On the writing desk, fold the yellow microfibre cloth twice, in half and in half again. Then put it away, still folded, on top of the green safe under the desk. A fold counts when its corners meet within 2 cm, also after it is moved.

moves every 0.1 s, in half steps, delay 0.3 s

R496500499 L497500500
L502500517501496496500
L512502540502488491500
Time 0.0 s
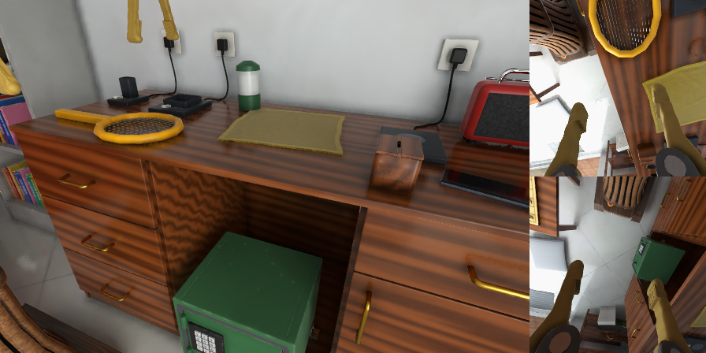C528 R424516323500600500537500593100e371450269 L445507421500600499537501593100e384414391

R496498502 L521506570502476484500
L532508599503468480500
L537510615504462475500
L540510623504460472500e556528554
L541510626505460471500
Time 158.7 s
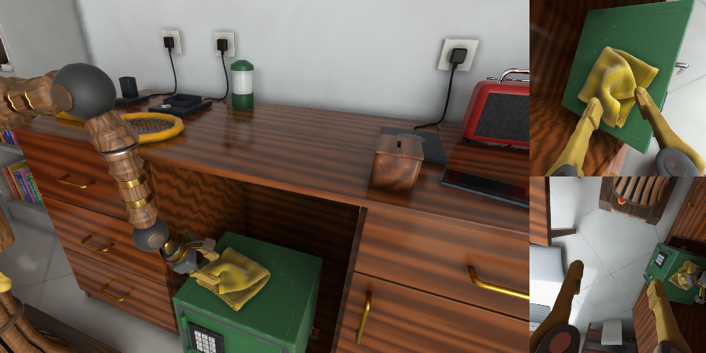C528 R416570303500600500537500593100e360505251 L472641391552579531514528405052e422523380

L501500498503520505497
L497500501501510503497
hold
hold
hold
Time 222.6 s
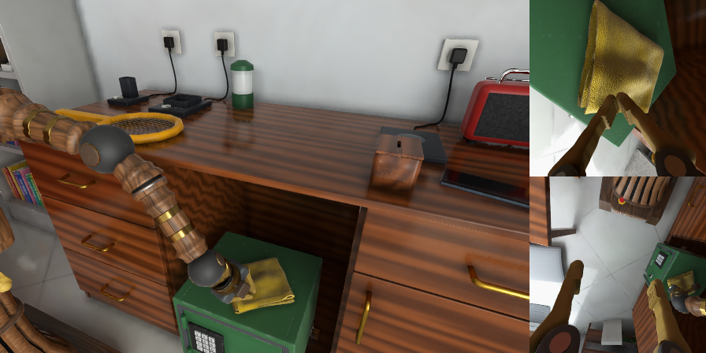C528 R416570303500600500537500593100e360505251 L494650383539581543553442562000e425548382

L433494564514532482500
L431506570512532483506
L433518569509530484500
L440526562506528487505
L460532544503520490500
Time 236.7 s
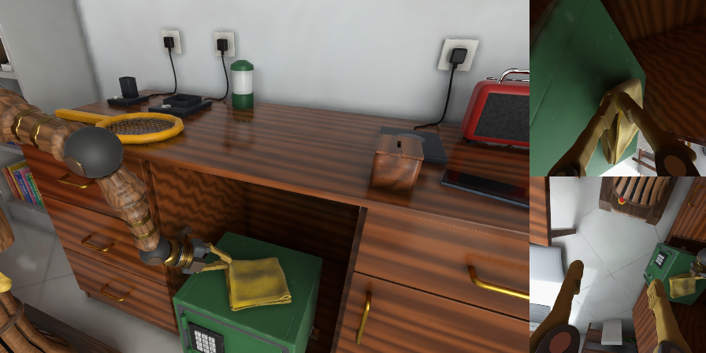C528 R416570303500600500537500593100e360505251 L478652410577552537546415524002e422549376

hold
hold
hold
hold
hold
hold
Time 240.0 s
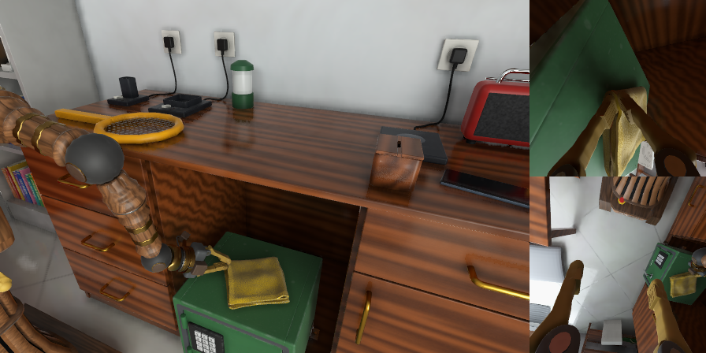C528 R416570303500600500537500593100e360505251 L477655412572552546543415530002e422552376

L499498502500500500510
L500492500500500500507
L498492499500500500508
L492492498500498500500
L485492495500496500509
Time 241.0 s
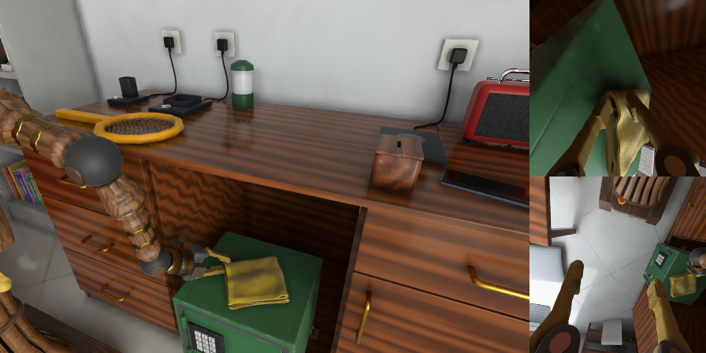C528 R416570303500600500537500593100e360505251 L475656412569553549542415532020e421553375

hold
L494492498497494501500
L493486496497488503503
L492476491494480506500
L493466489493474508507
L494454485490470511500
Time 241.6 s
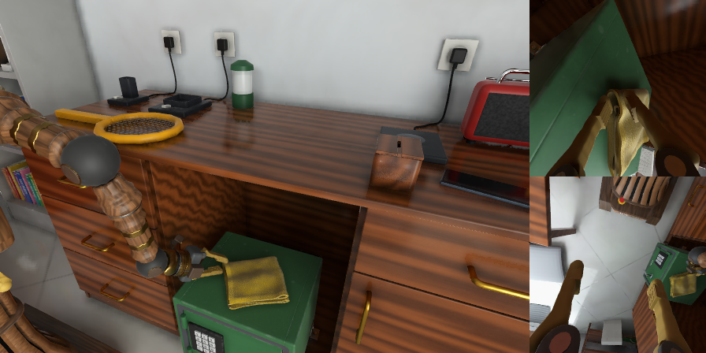C528 R416570303500600500537500593100e360505251 L473656411568553550542415533020e421552374

L492444479487470513509
L488434465483472513500
L481428450480474515517
L473424434478476516500
L467420422477478518527
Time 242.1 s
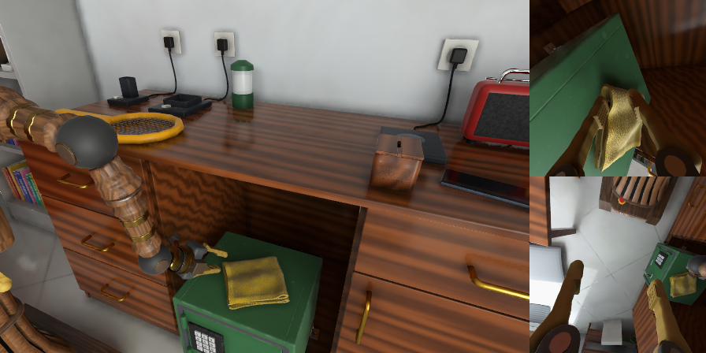C528 R416570303500600500537500593100e360505251 L472647407554561558540421546037e422537374

L462418416475480519500
L460416415473482518528
L457418425468484521500
L457422433464486520516e501436574
L461434447467488519500
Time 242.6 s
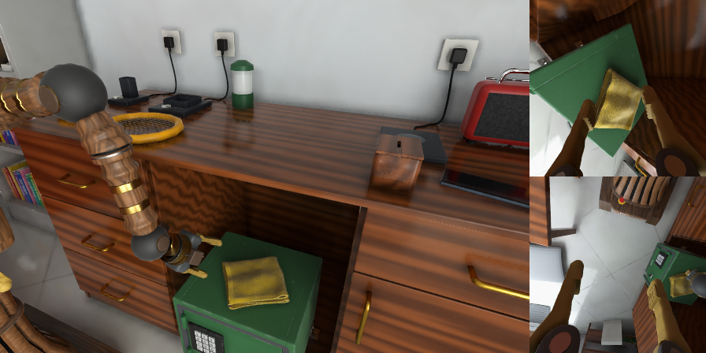C528 R416570303500600500537500593100e361505251 L467633394538574555540433563074e420520376

L467446460472490516500
L478466476482494511500
L489482488
hold
hold
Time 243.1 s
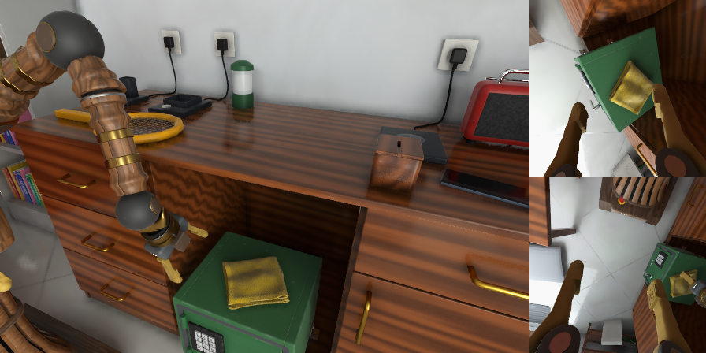C528 R416570303500600500537500593100e360505251 L459618380521590538540457581100e418502391

L497498501
hold
hold
hold
hold
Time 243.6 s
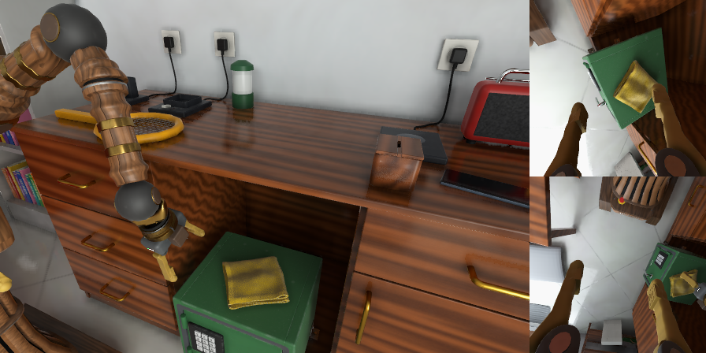C528 R416570303500600500537500593100e360505251 L459616379519591536540459582100e418502392

hold
hold
hold
hold
hold
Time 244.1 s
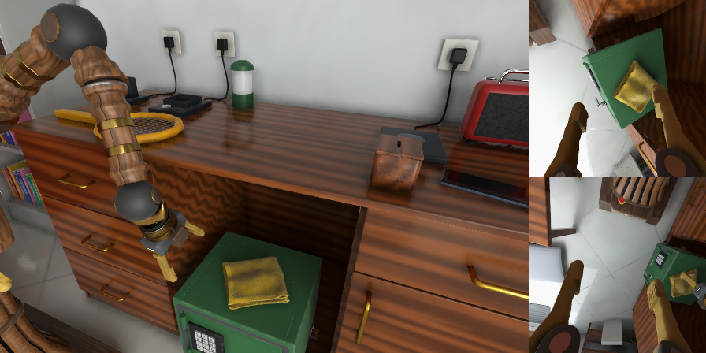C528 R416570303500600500537500593100e360505251 L459616379519591536540459582100e418502392

done
